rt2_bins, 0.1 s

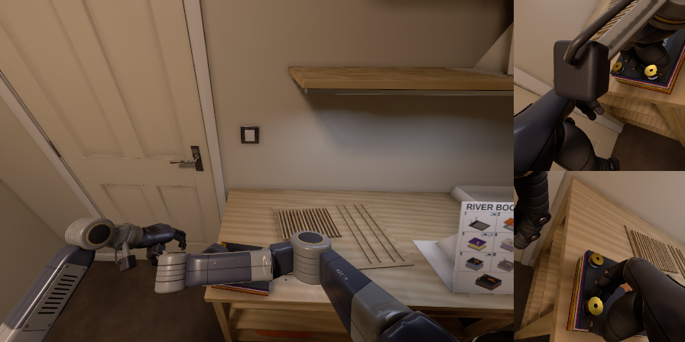R 433 91 72, 0 0 -100, 84 -54 1, 24, tips 13 26 124, 24 66 125, 6 65 125, -10 43 56, -22 42 51. L 473 232 117, 0 0 -100, -66 75 0, 63, tips 15 -8 124, 23 -86 125, 6 -86 125, -10 -40 66, -21 -39 59. Base. Camera 121 -8 665, 82 -9 -57, -11 -99 0

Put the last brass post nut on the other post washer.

0 128 128 128 128 128 128 170 128 128 128 128 128 128 128 128 128 128 128 129 128 128 129 128 128 128 128 128 128 87 128 128 128 128 128 128 128 128 128 128 128 128 128 128 128 128 128 128
